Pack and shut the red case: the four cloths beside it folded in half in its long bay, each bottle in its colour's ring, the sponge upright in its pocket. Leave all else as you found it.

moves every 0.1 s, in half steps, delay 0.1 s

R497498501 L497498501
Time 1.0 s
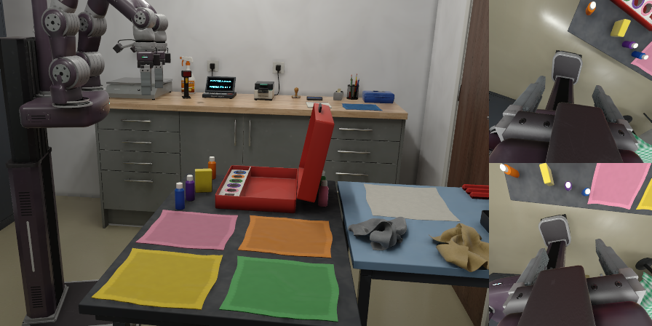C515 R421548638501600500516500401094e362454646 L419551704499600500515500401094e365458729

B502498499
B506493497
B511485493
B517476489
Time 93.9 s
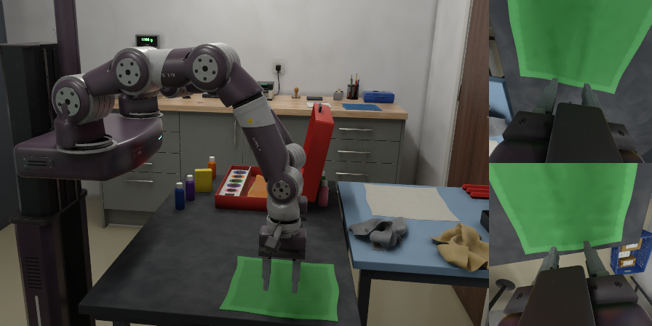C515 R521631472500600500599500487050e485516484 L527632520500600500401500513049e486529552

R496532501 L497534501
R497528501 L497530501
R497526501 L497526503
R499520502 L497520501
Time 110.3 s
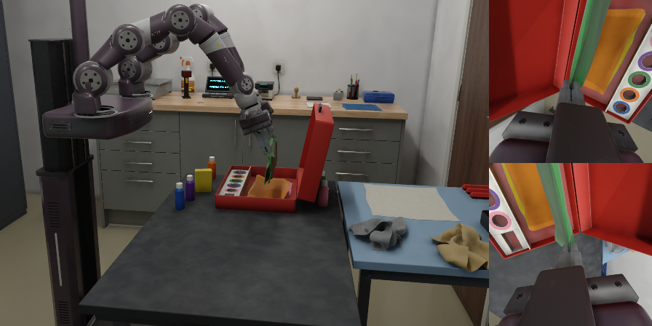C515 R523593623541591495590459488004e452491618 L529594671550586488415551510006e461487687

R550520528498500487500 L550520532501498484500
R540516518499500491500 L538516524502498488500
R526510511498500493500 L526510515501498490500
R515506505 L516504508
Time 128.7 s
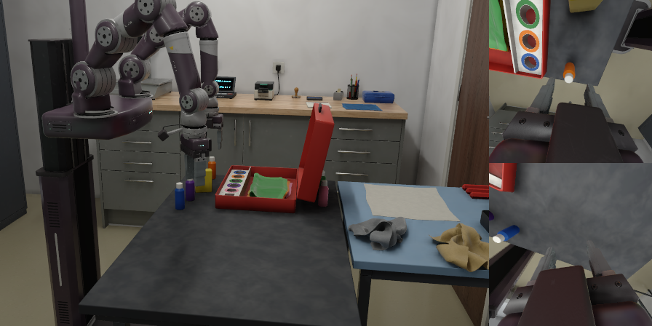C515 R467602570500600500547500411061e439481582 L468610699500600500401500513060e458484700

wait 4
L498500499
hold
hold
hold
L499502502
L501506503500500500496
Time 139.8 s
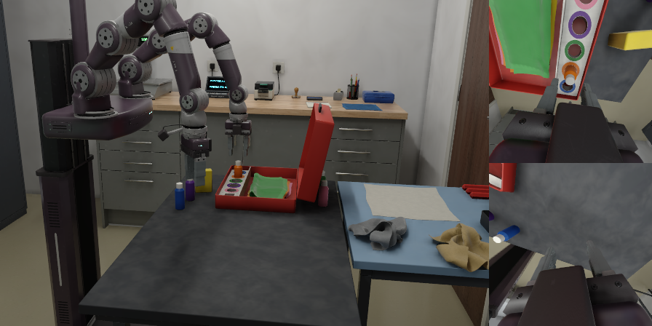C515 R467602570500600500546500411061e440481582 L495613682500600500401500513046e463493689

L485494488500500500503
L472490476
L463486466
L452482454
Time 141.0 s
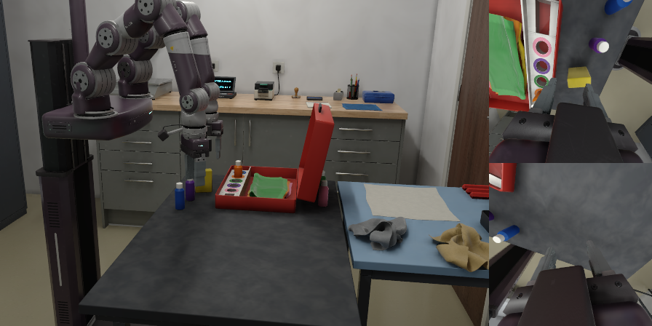C515 R467602570500600500546500411061e440481582 L467608652500600501401500513057e446485667

L441508437
L449508445
L457508453
L471506469
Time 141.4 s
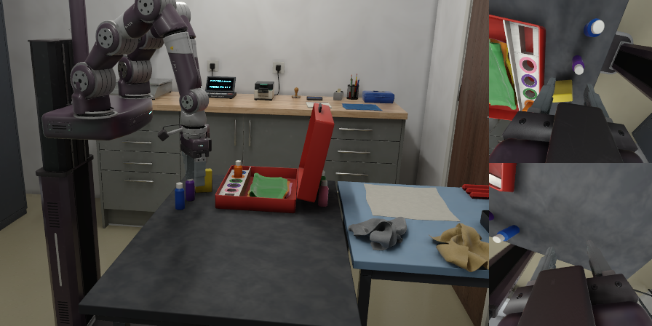C515 R467602570500600500546500411061e440481582 L456610641500600501401500513057e440486658

L481504481
L490500492
hold
hold
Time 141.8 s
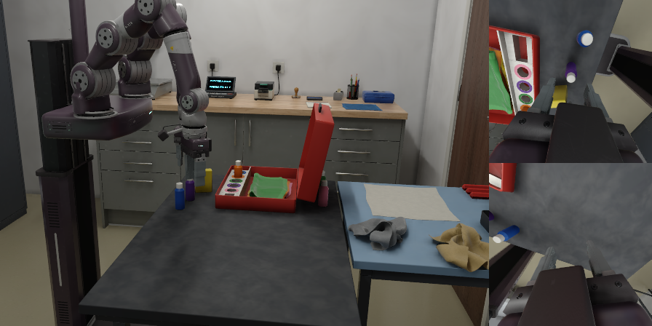C515 R467602570500600500546500411061e440481582 L454610638500600501401500513057e438487656

hold
hold
L499502502
L499508504498500499497
L496516505
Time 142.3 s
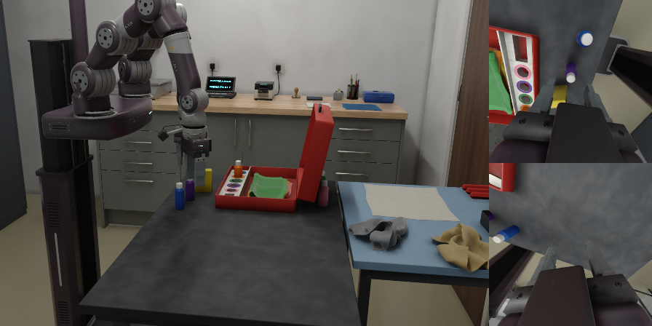C515 R467602570500600500546500411061e440481582 L454611638500600500401500513057e439487656

L496522505499500497496
L497526503
L497530503500500500500
L499534504
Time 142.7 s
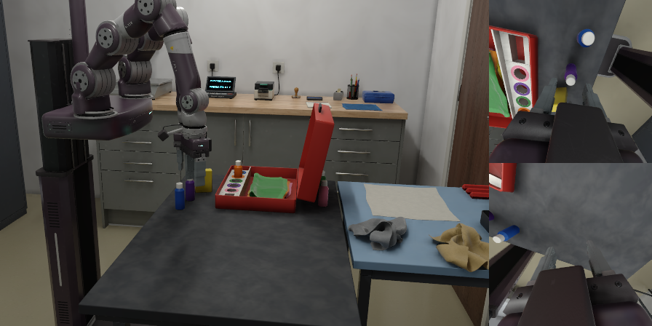C515 R467602570500600500546500411061e440481582 L454616639501600500401501513052e441492653

L499536502
L499536502
L497538501
L499536502
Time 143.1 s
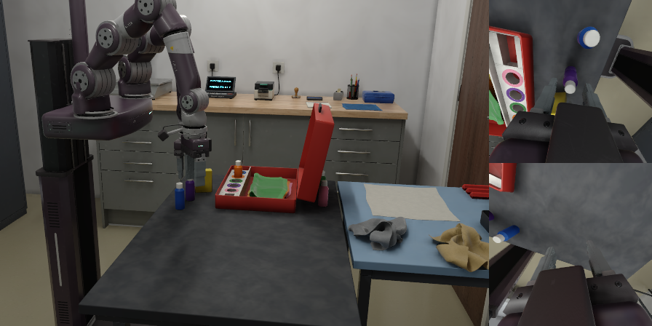C515 R467602570500600500546500411061e440481582 L454624639500600500401500513052e443499651

L499532502
L499524502
L497516501
L497506501
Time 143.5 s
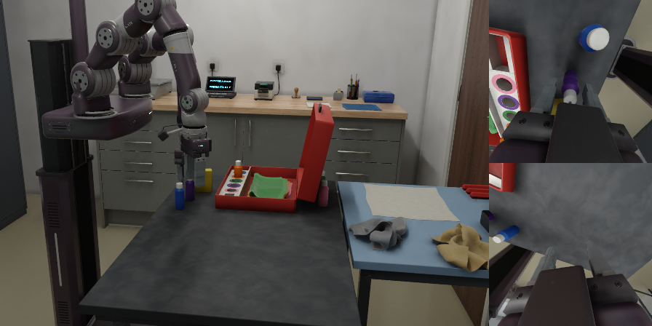C515 R467602570500600500546500411061e440481582 L454630639500600500401500513052e445504649

hold
hold
L499498502500500500496
hold
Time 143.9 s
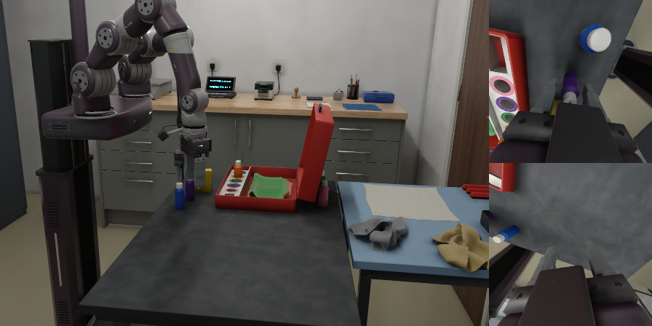C515 R467602570500600500546500411061e440481582 L454631639500600500401500513052e445505649

L499498502500500500496
hold
L497498501500500500496
hold
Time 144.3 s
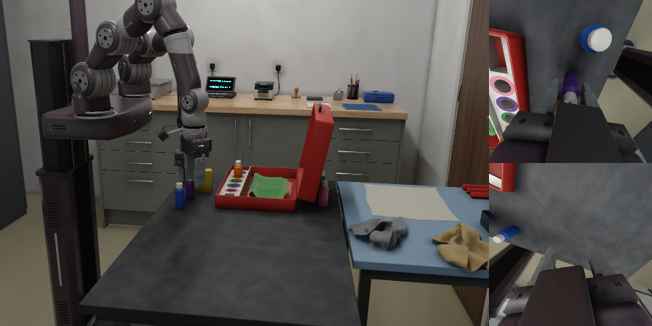C515 R467602570500600500546500411061e440481582 L454631639500600500401500513040e445505649

L497498501498500499496
hold
L499500504500500500496
hold
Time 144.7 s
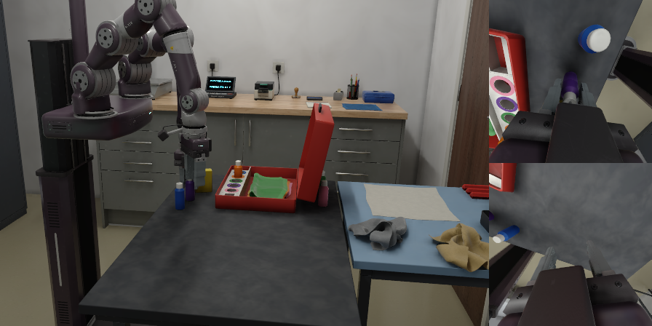C515 R467602570500600500546500411061e440481582 L454631639500600499401500513032e445505649

L499498502500500500496
hold
hold
hold
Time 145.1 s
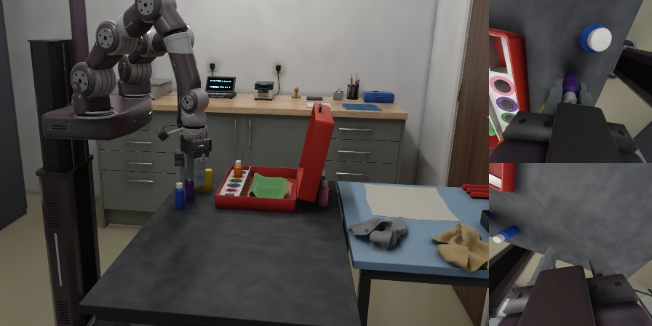C515 R467602570500600500546500411061e440481582 L454631639500600500401500513031e445505649

L497498501500500500496
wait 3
L499494504
L499488504
L499478502
L501468503
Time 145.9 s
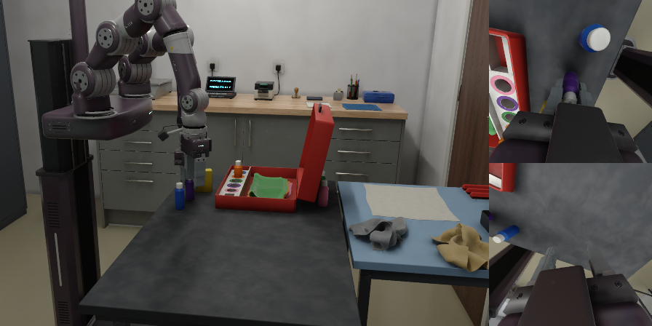C515 R467602570500600500546500411061e440481582 L454630639500600500401500513030e445504649

L506458502
L509452503
L513452505
L517456506
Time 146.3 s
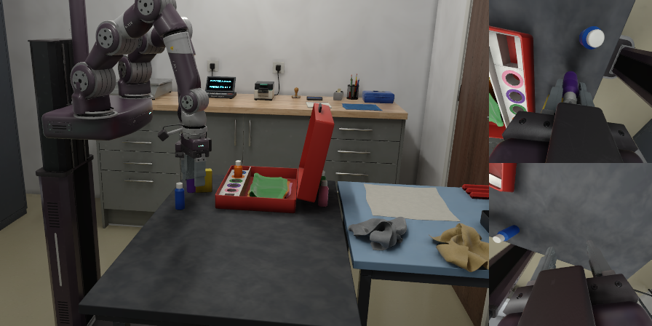C515 R467602570500600500546500411061e440481582 L455622639500600500401500513030e443497652

L526462509
L537468510
L548476514
L556480517501500498500
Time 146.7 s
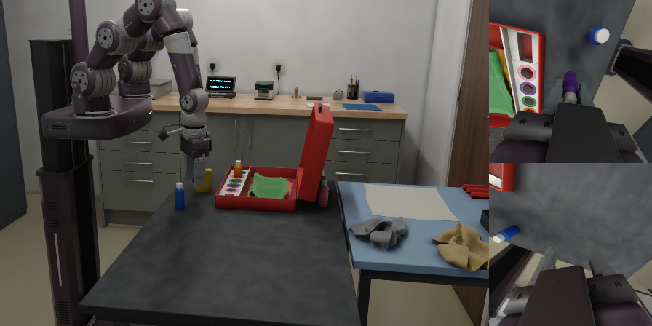C515 R467602570500600500546500411061e440481582 L462614640500600500401500513030e445490658

L561486521
L559490525
L555496530
L553500535
